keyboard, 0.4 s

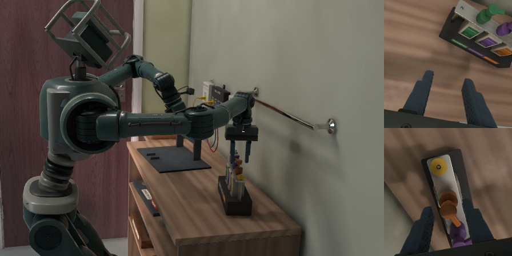R 192 500 1575, 0 100 -1, -100 0 -2, 40. L 5 449 1732, 46 89 -3, 26 -17 -95, 40. Base. Camera 689, 1 24 97, 100 -5 0

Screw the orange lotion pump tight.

R> d10 r33 s32 i1 l4
